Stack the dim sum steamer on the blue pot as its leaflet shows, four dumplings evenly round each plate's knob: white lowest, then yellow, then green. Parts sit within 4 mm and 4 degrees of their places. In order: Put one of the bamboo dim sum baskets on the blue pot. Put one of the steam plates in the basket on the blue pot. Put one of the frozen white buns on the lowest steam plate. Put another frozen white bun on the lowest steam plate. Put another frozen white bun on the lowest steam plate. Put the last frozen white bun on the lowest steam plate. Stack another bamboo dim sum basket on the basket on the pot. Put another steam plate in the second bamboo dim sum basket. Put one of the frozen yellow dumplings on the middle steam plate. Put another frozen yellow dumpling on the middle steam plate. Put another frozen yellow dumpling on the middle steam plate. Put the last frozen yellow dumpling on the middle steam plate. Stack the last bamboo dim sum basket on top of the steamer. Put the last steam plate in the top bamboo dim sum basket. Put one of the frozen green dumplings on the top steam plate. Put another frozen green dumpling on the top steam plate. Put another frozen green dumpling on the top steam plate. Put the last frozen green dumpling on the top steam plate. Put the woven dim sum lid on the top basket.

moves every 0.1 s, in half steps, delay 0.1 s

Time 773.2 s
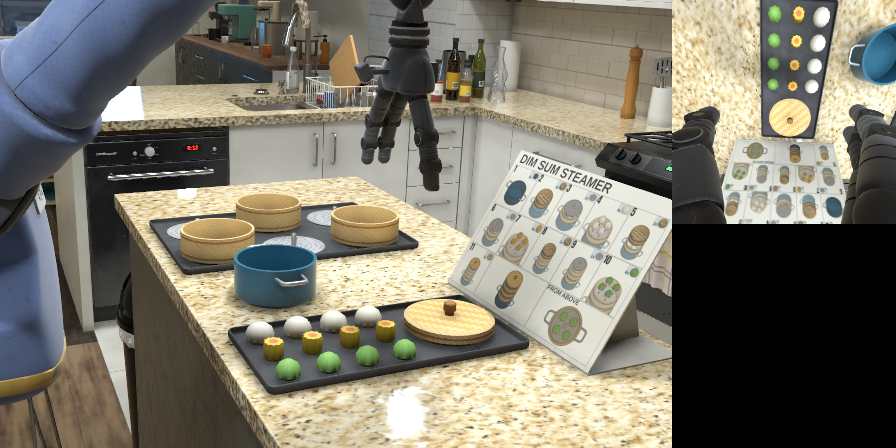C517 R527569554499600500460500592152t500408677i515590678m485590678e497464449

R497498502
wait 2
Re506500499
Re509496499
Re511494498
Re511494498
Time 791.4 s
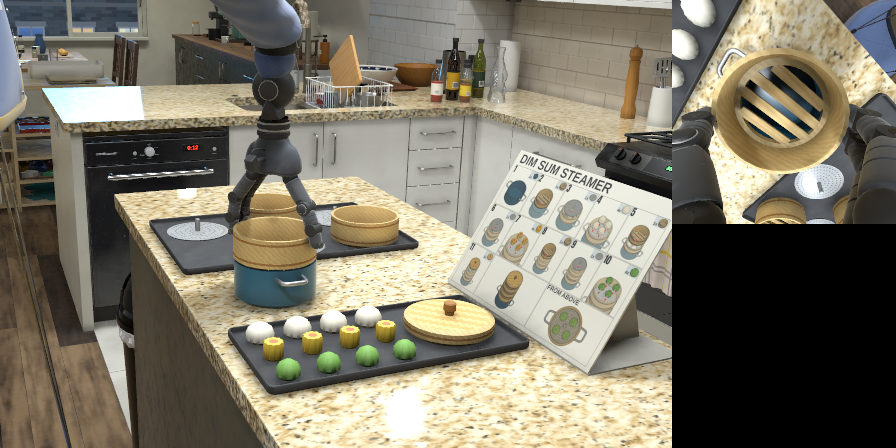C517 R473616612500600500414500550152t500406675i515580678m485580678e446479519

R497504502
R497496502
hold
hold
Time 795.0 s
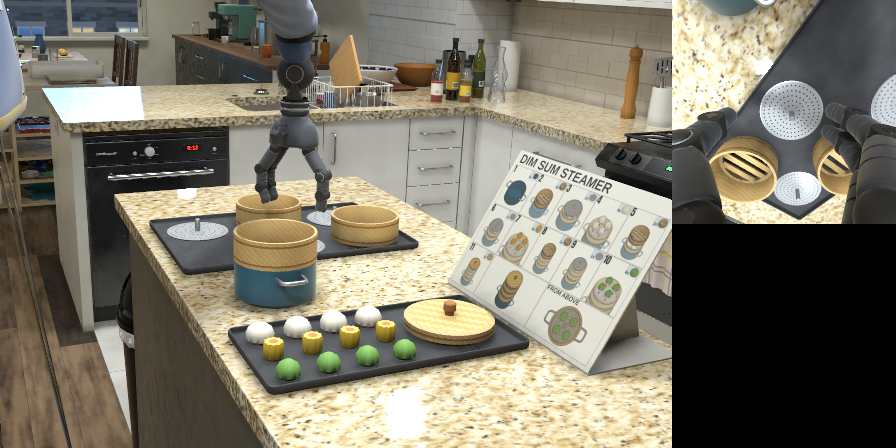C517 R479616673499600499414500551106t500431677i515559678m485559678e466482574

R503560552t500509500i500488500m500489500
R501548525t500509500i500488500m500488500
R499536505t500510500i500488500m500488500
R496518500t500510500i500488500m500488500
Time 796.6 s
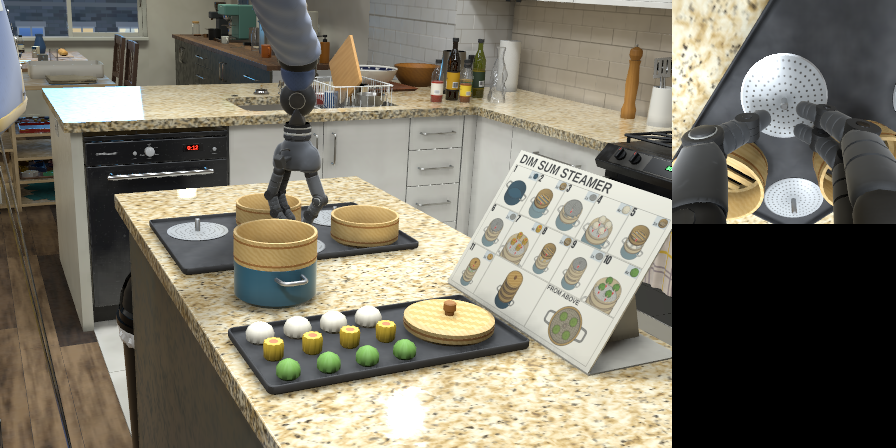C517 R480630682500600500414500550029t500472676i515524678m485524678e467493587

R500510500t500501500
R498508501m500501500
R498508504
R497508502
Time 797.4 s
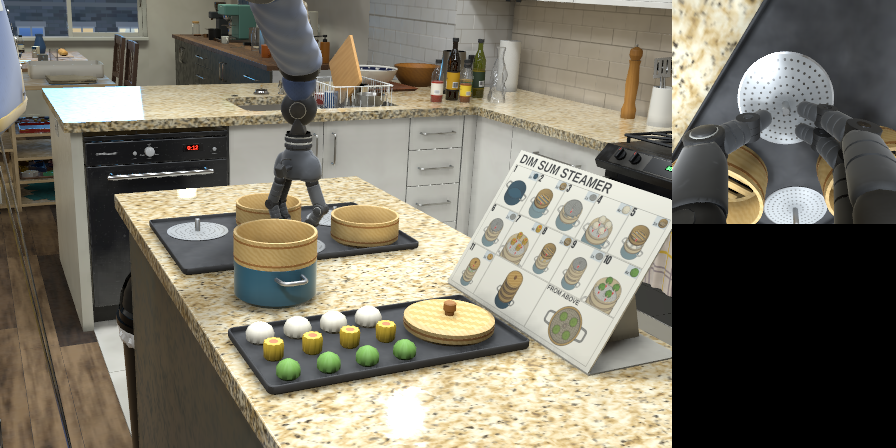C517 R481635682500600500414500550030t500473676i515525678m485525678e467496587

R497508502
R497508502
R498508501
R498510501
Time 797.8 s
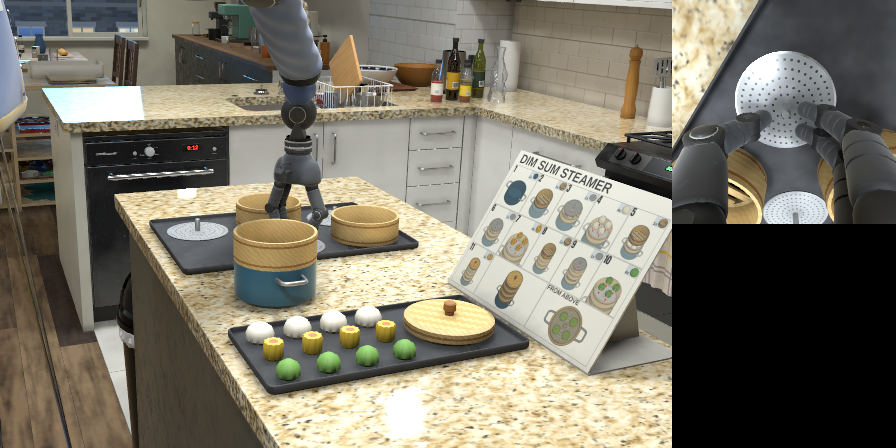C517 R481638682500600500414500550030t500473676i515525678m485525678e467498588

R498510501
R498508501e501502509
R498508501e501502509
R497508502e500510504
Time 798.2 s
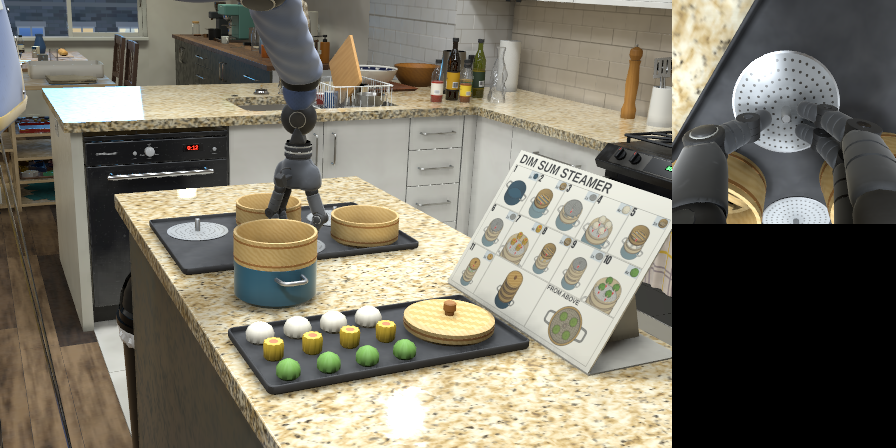C517 R481640682500600500414500550030t500473676i515525678m485525678e467499588

R496510500
R498498501
Ri500501501m500501501
R498498501
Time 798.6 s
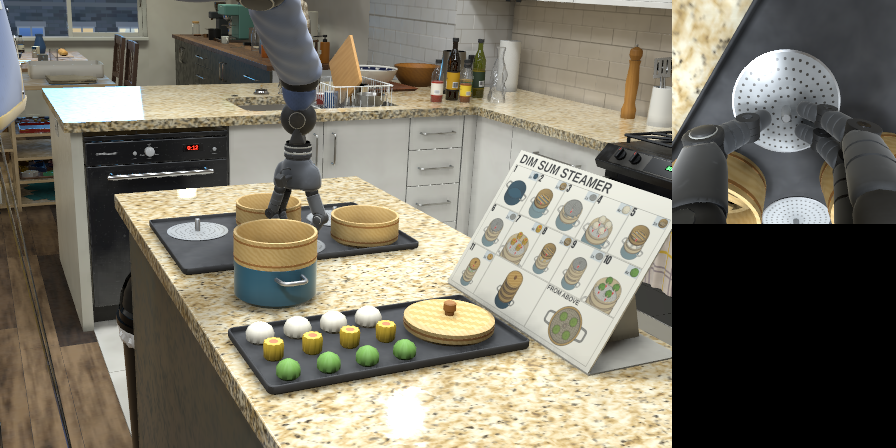C517 R481640682500600500414500550030t500473676i515525678m485525678e468499589

hold
Ri500501500
hold
R496496500t500504500i500496500m500495500
R494492501499500498500
R494490501t500504500i500495500m500495500
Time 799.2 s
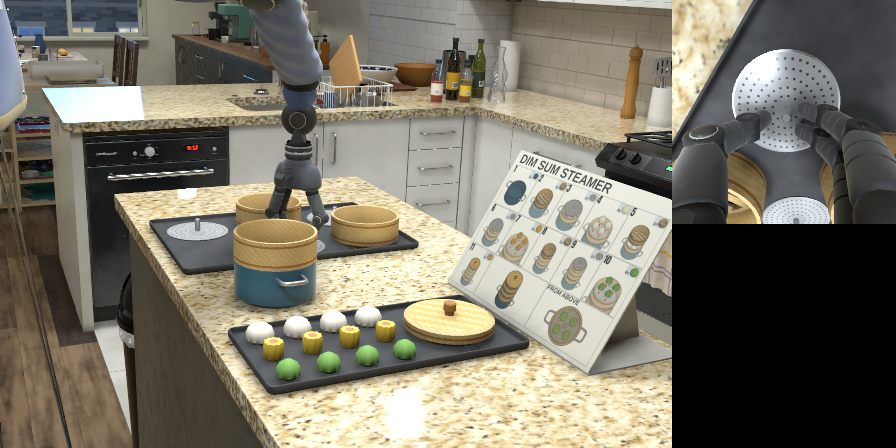C517 R481640682500600500414500550029t500473676i515525678m485525678e467499588

Rt500504500i500495500m500495500
R498494501t500504500i500495500m500495500
R498496501t500504500i500495500m500495500
Rt500504500i500495500m500495500
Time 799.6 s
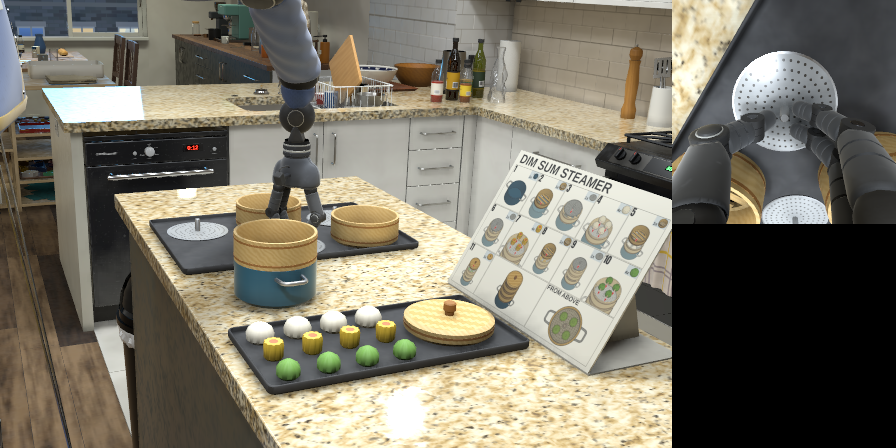C517 R480639682500600500414500550016t500479676i515518678m485518678e467498588

Rt500504500i500495500m500495500
Rt500504500i500495500m500495500
Rt500504500i500495500m500495500
Rt500499500i500499500m500495500
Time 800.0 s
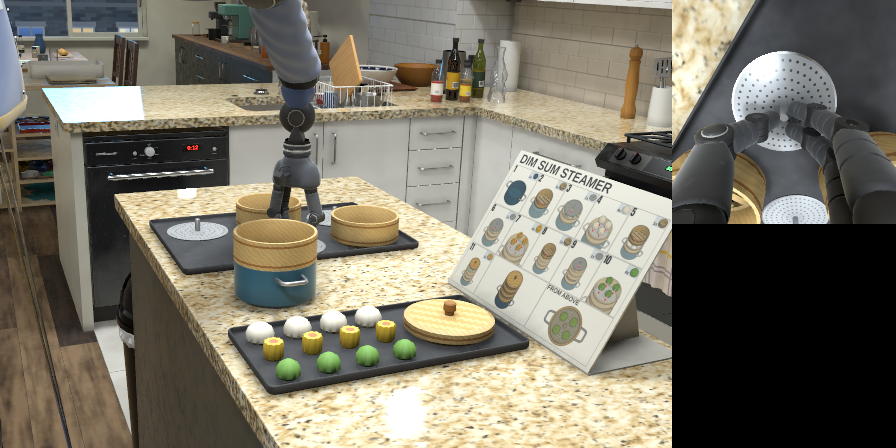C517 R481639682500600500414500550006t500484676i515513678m485512678e467498588

Rt500502499i500497498m500499499
Rt500503499i500496498m500499499
Rt500505499m500499499
hold
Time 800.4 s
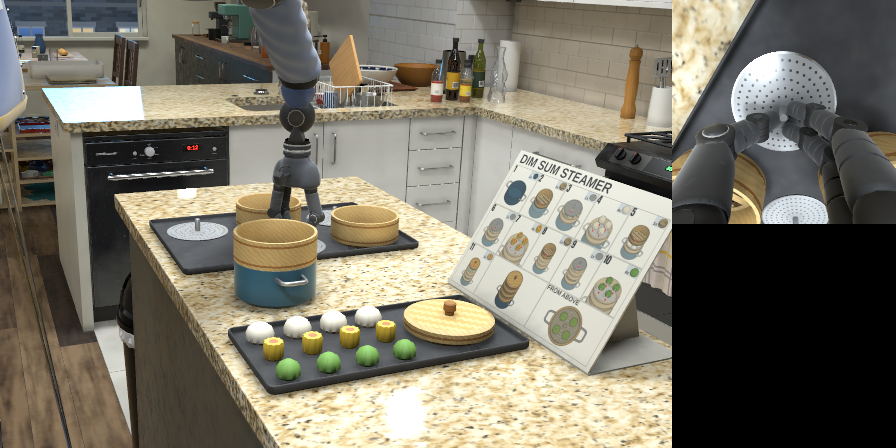C517 R481639682500600500414500550003t500485676i515512678m485508677e467498588

Ri500496499
hold
hold
R498476501
R497454499
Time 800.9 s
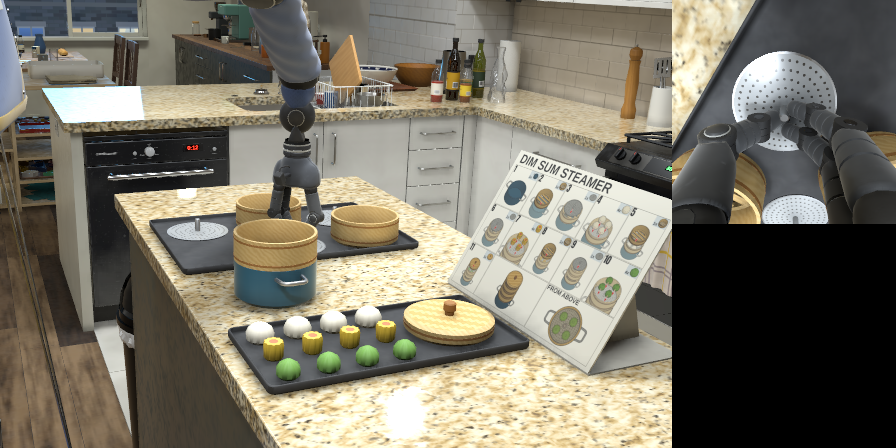C517 R481639682500600500414500550002t500486677i515513679m485507677e467498588

R497426490i500494498m500499500e499452478
R493412476e496442470
R493406456499502503500e493440448
R491414438e489446430
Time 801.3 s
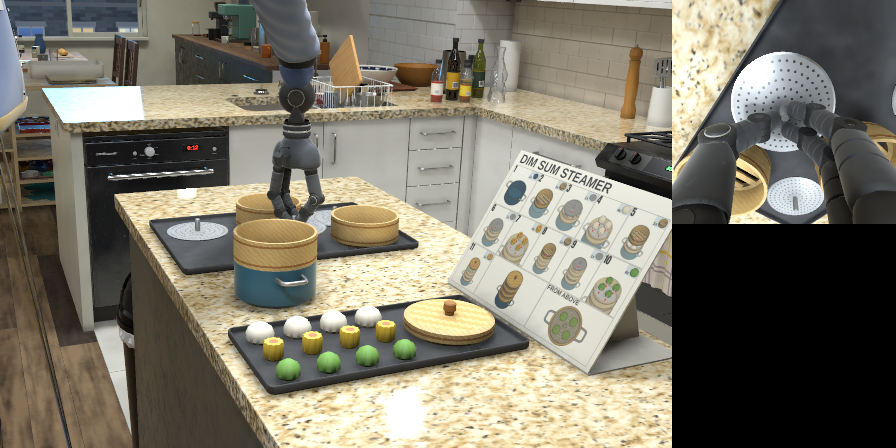C517 R480626679501600500414501550001t500486677i515513679m485507677e467489583

R492426426e485452419
R490434420499500503500
R490442411
R488448408
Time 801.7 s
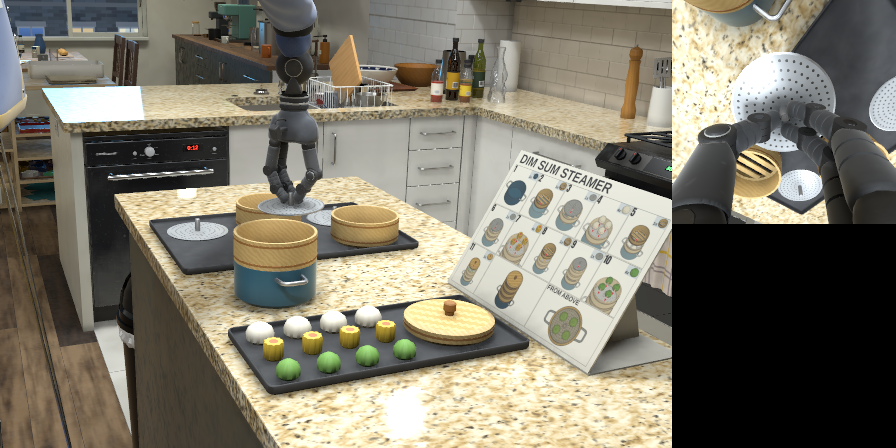C517 R479610664500600500414500551001t500486677i515512679m485507677e464478566

R487456403498500504500e470470409
R488464400e466476406
R490470399499500503500e462484407
R489478398499500503500e459492406
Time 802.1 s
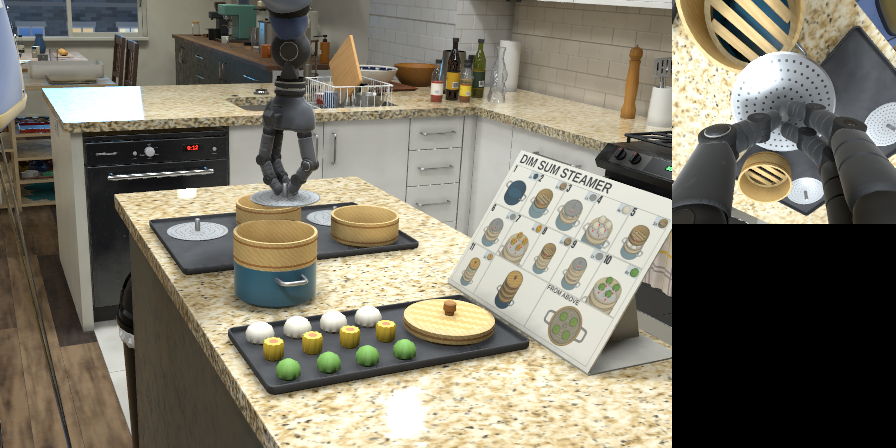C517 R477601643498600500414499551001t500486677i515512679m485507677e458471546

R489488398e457498411
R488500400499500503500e457506414
R489516418e465516432
R492528440
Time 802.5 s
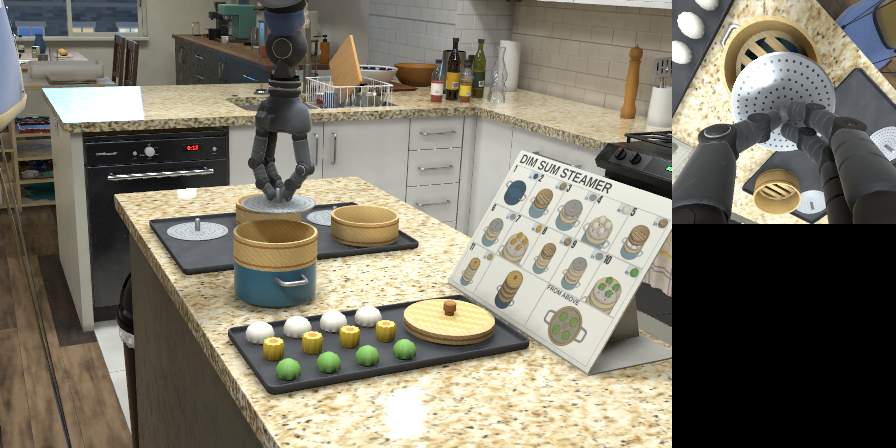C517 R476599621497600500414497551001t500486677i515512679m485507677e448470526

R493536469
R498528492498500501500
R497516502
hold
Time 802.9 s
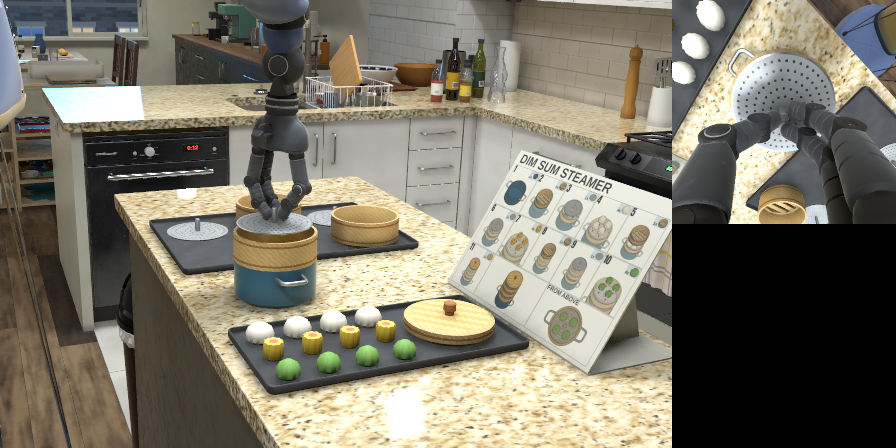C517 R475605613496600500414497551001t500486677i515512679m485507677e446474520

hold
hold
R498496501
R499498503500502500500
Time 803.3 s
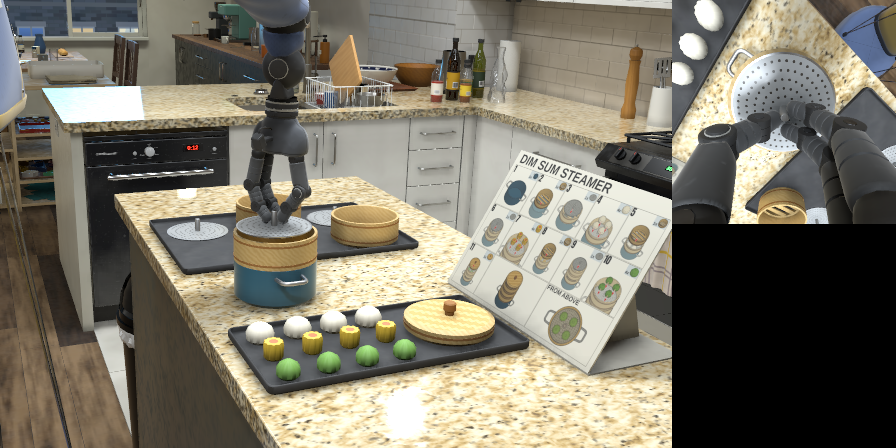C517 R475606613496600500414497551001t500486677i515512679m485507677e446475520

R500500504499506498500
R500502504499510498500
R499506503
R498510501500504500500
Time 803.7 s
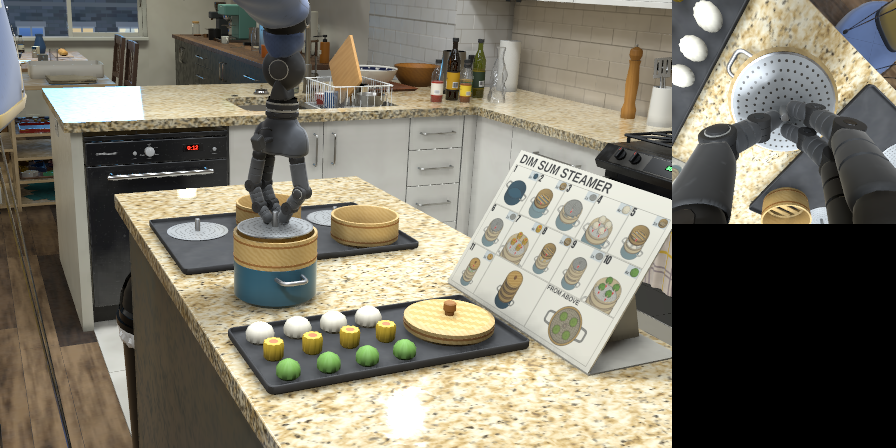C517 R476607613497600500416497555001t500486677i515512679m485507677e446475520

R496516500
R496522500
R497528502e506516506
R499532503
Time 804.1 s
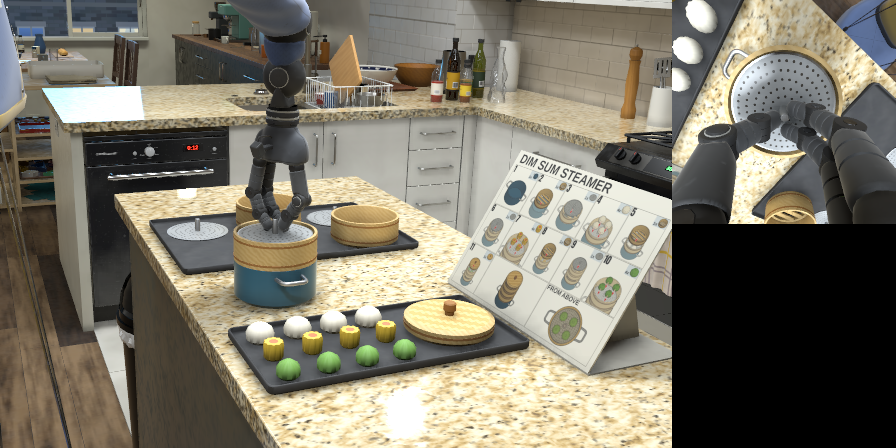C517 R476611613496600500417497556001t500486677i515512679m485507677e447478520

R499532503
R497530502
R496522500
R496512500
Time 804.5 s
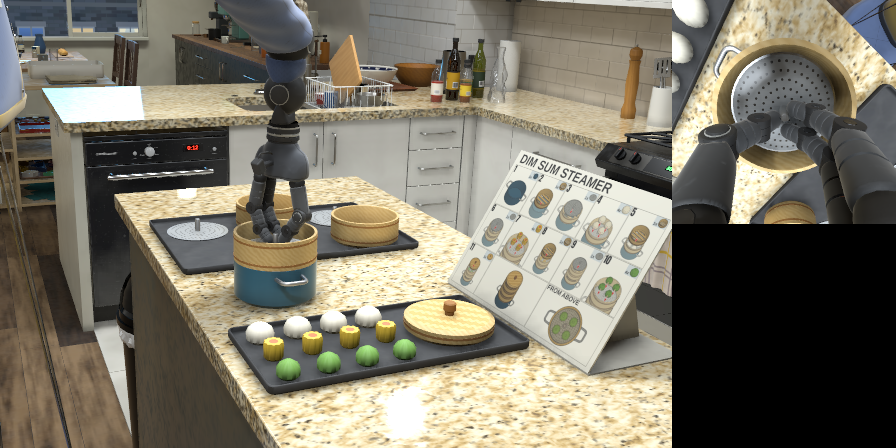C517 R476618613496600500417497556001t500486677i515512679m485507677e448482522

R497504502
hold
hold
Rt500502499i500497499
Rt500501500i500500501
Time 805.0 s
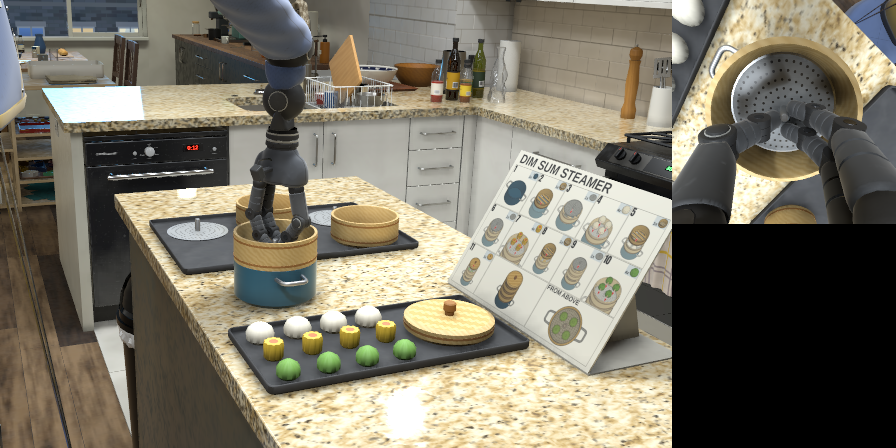C517 R476620613497600500417497556002t500485677i515513679m485507677e448483522

Rt500498500i500502500m500502500
Rt500497500i500503500m500503500
Rt500496500i500504499m500505500
Rt500493500i500506500m500510501
Rt500496500i500505500m500509501
Ri500503500m500507501
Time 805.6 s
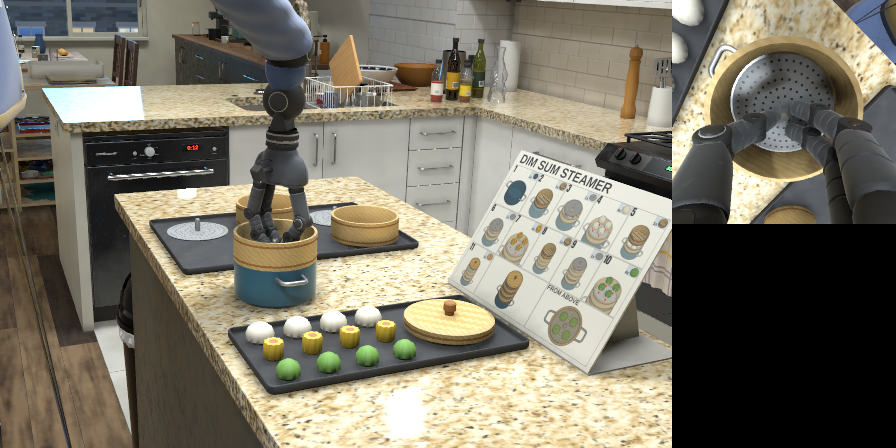C517 R476621613497600500417497556014t500479677i515518679m485514678e449483522

hold
hold
Rm500501500
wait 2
R498474501
R497450499500498500500
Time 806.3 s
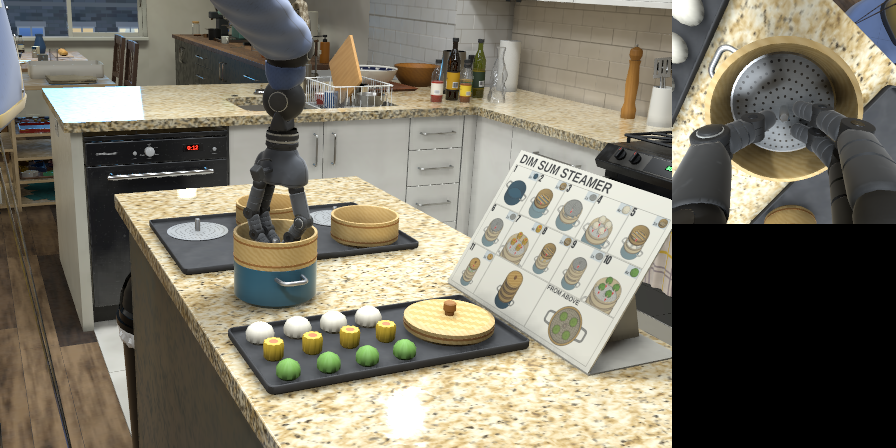C517 R476620613497600500417497556018t500479677i515520679m485519678e448483522

R496428481500492500500e479456475
R495424456499484498500t500497500i500503500m500504500
R493446425499476498500t500488500i500512500m500512500
R491478401500470500500t500487500i500513500m500514500
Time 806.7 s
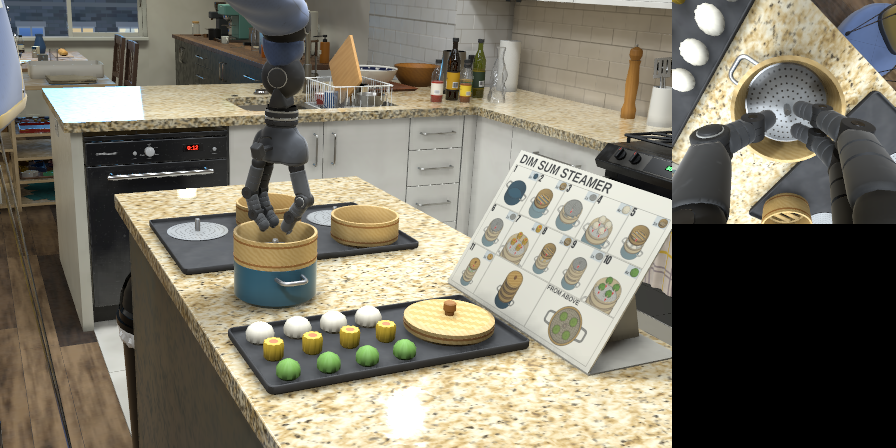C517 R475608608497600500414498551020t500478677i515521679m485520678e444475516

R491504389500468500500t500490500e435506417
R492518387500466500500e435512420
R492528391499464498500e434522423
R492534396499464498500e430548420
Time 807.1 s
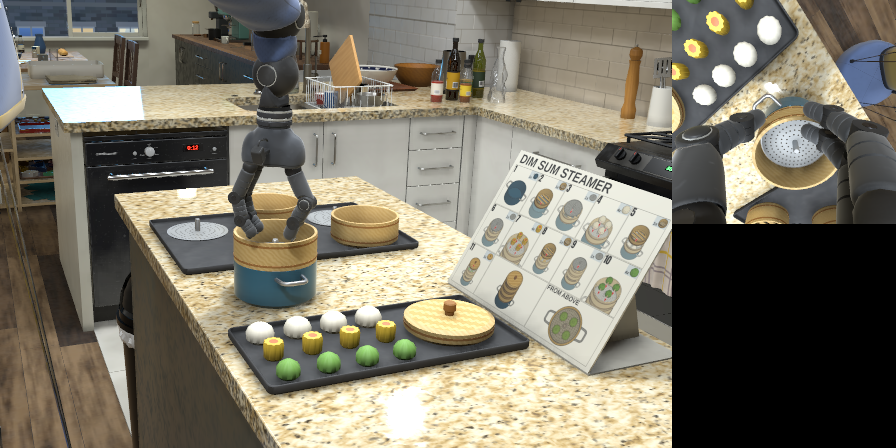C517 R475607586498600500405498530046t500465677i515533679m485533678e431475499

R491544401499466498500
R490554404499468498500
R492562426498472497500e454552457
R494564450498478497500e474552476
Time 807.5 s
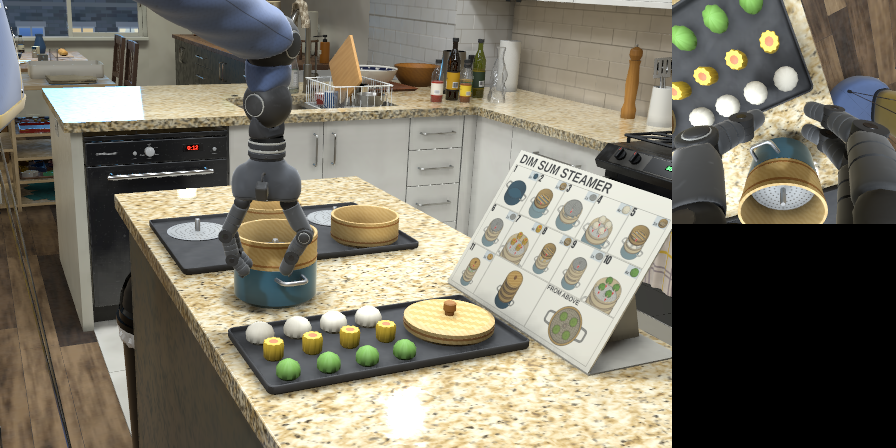C517 R474617564499600500400499504047t500465677i515533679m485534678e417484485

R497552479499488498500e493536492
R500536496e504518502
R497520502e500516500
hold
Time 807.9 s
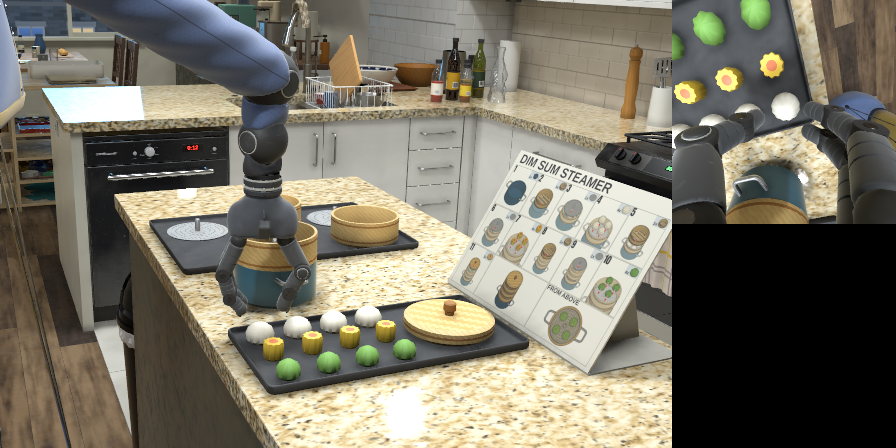C517 R474629557500600500400500494047t500465677i515533679m485534678e415491482

hold
hold
R498514504
R496530505
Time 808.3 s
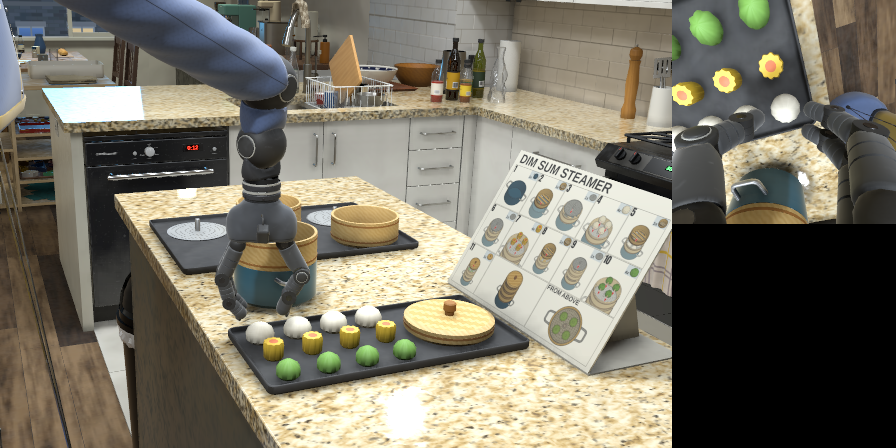C517 R473629557500600500400500494047t500465677i515533679m485534678e414492482

R496538505
R498536504
R497528502
R496518500
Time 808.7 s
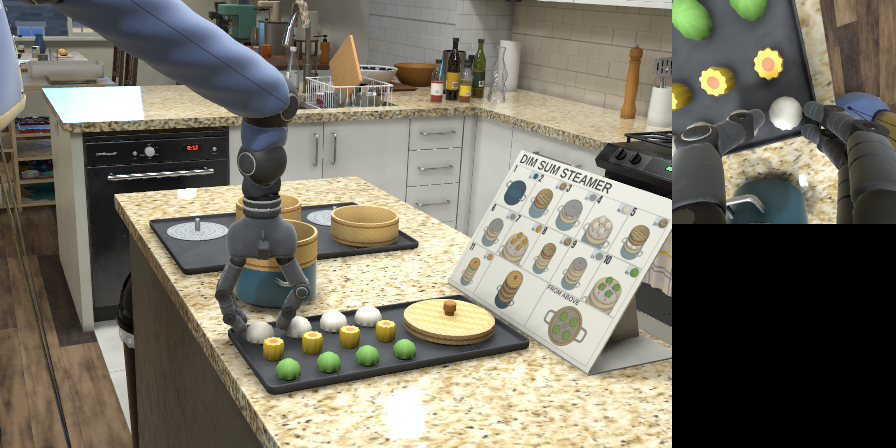C517 R473637558500600500400500494047t500465677i515533679m485534678e417495483

R498508501i500501500
Ri500503500
hold
Rt500505500i500497501m500495500
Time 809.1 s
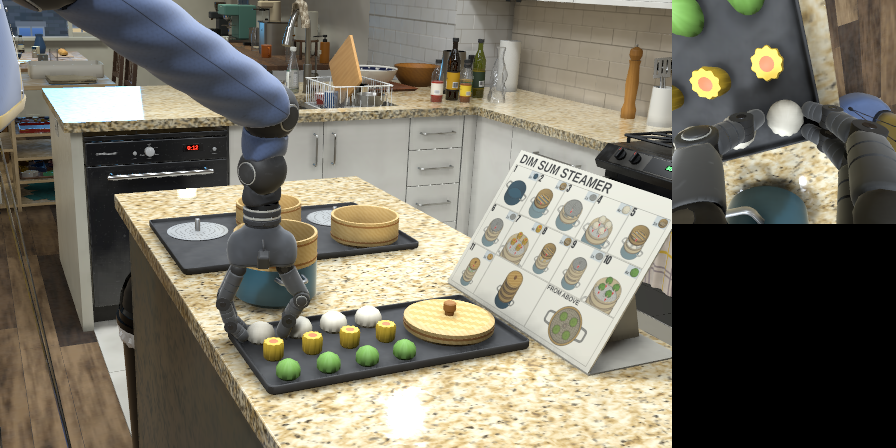C517 R474640558500600500400500494045t500465677i515531677m485534678e417496484

R496498500i500497501
Rt500506500i500496501m500494500
Rt500501500i500499500m500499500
Rt500503499i500498499m500498499
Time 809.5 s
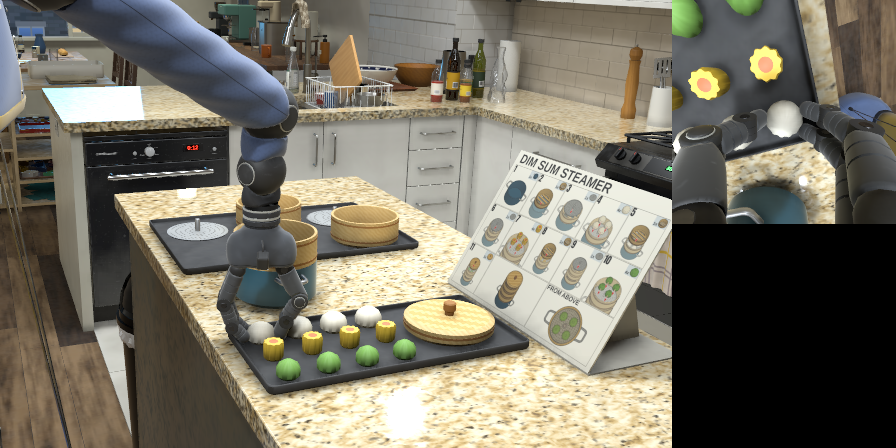C517 R473640557500600500400500494037t500469677i515528678m485529678e417497484

hold
Rt500505498i500497499m500497499
Rt500504499
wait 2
R497476502
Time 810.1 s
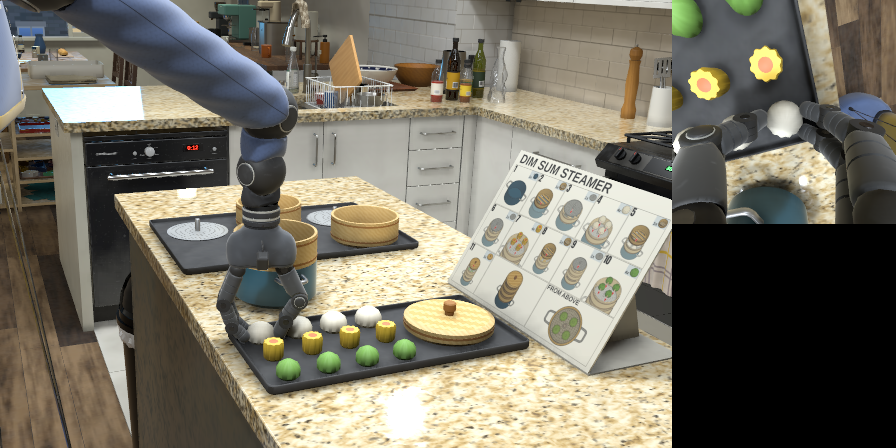C517 R473640557500600500400500494037t500469677i515528678m485529678e417497484

R498452504499496498500e493478495
R499426514497486495500
R501414530492476491500
R504416542488470488500
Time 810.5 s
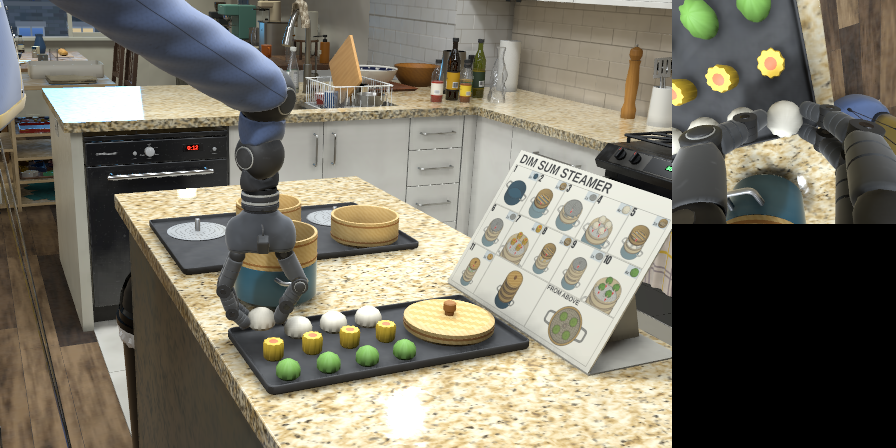C517 R473634558501600499400501492037t500469677i515528678m485529678e415492482

R506424554487468486500
R508436560487468486500e535466533
R510442564487468489500
R509448567485468490500
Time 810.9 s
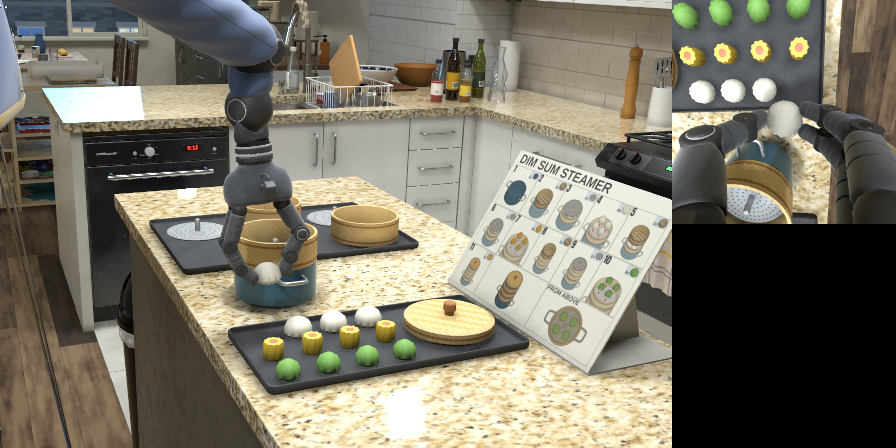C517 R475616568513599493406510467037t500469677i515528678m485529678e420485487

R507454568484468489500
R507456572484468489500
R508460574482470490500e562468575
R509464578481470491500e568468588
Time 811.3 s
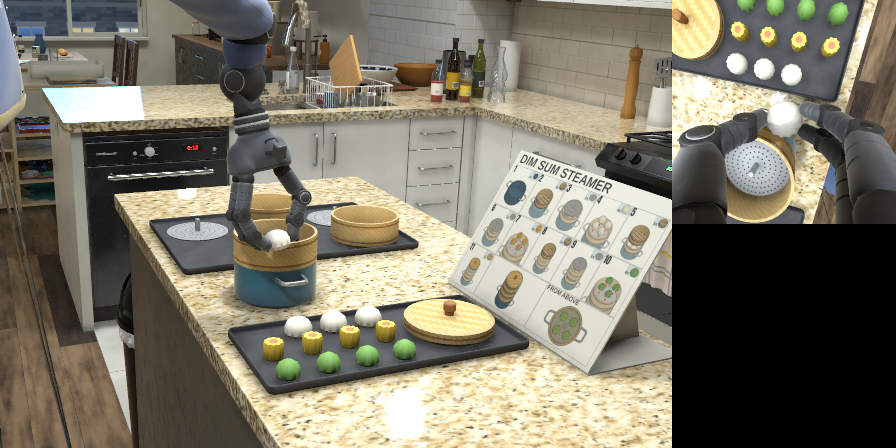C517 R477606582524596487417513445037t500469677i515528678m485529678e431479499

R511470582481470491500e566474593
R512480588481470491500e567480602
R512492588482472492500e566482617
R508520569483476494500e558482615
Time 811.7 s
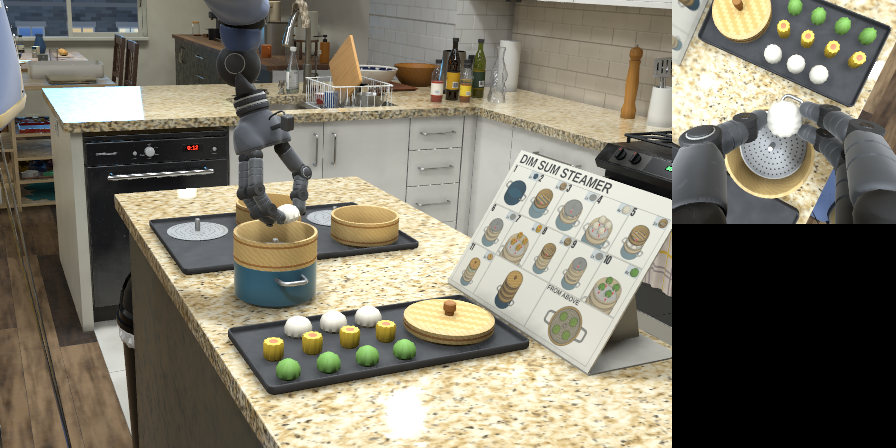C517 R480600599534592481433510427037t500469677i515528678m485529678e446472520

R505542544487482494500e541492585
R500544521494490497500e524512549
R498534504
R496516498
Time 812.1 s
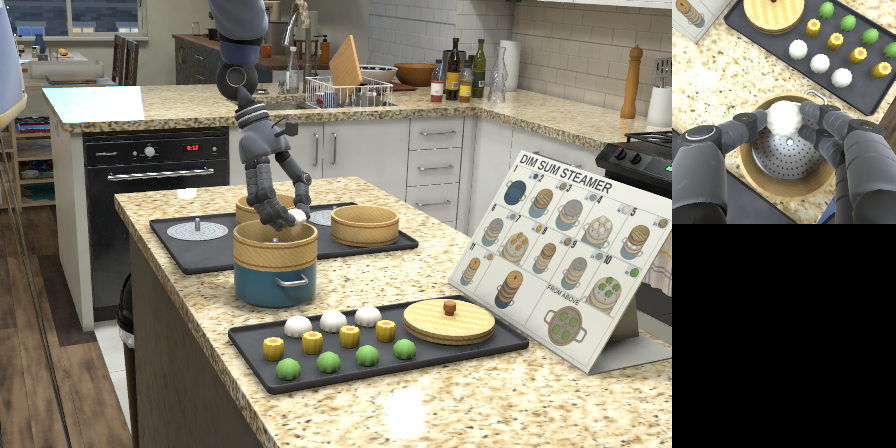C517 R482608609540589477443504418037t500469677i515528678m485529678e455470540

R495504499
hold
hold
hold
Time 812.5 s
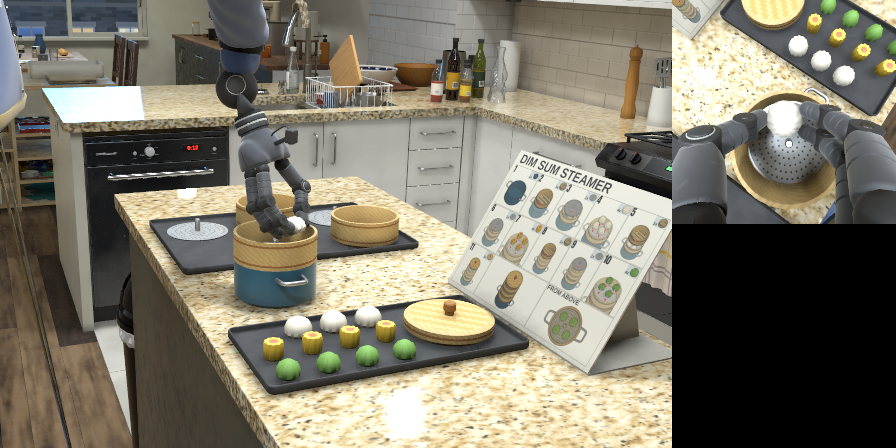C517 R482610609540589477444504418037t500469677i515528678m485529678e456472540

hold
R498512501
R497524499
R497532499
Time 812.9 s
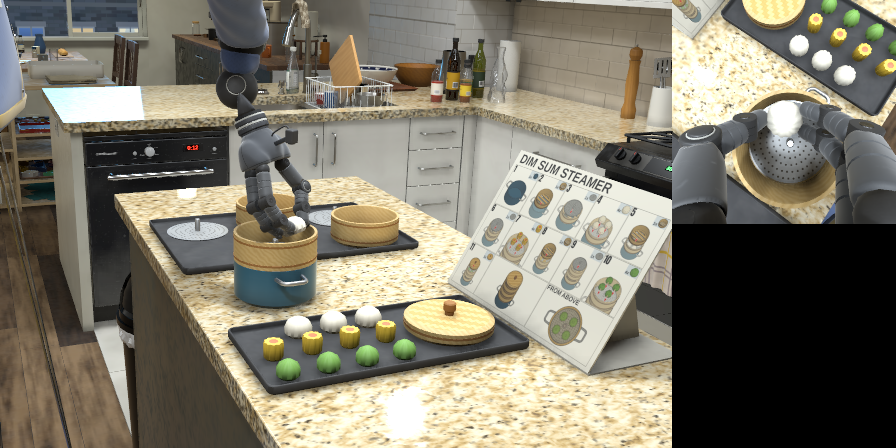C517 R482610609540589477444504418037t500469677i515528678m485529678e456473541

R498530501
R497524502
R497514502
R497508502
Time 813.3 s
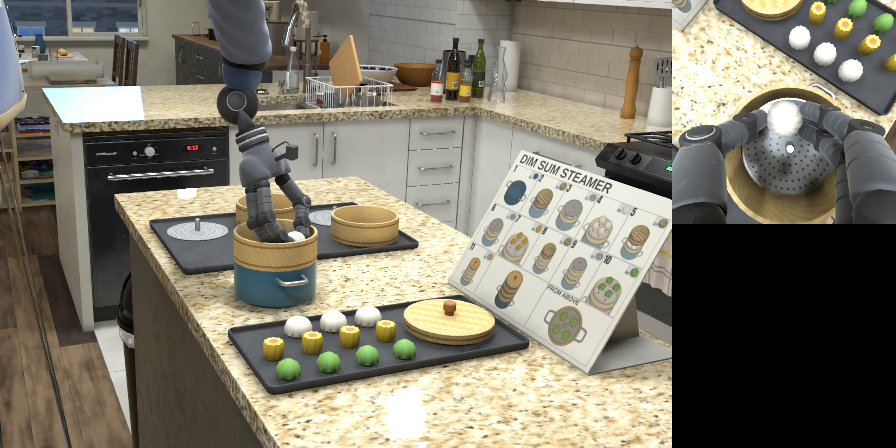C517 R482618608540589477443504418037t500469677i515528678m485529678e457478541

R497502502i500498500m500498500
Rt500501500i500499500m500499500
Rt500499500i500501500m500501500
Rt500498500i500502500m500502500
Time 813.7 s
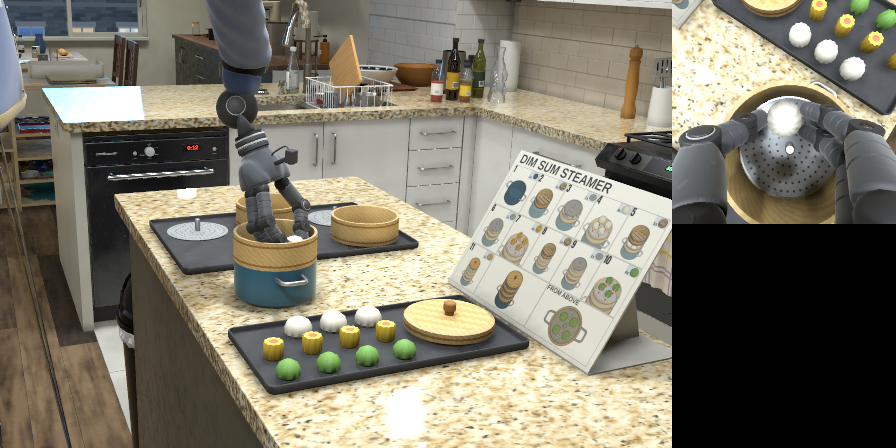C517 R482619608540589477444504418037t500469677i515528678m485529678e457479541

Rt500497500i500503500m500503500
hold
Ri500502500
hold
